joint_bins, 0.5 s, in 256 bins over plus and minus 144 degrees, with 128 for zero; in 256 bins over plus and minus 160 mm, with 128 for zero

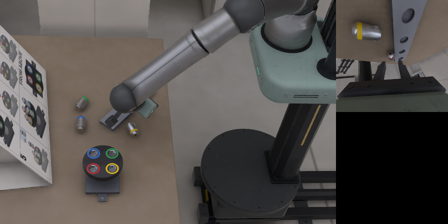R joints -50 64 -27 75 1 82 164, 493 216 50, -30 -62 -72, 74 -63 23, 35. Torso joints 583. Camera 614 1301 1273, -11 -64 -76, -99 7 9

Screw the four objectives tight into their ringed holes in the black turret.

128 131 128 128 127 127 128 81 128
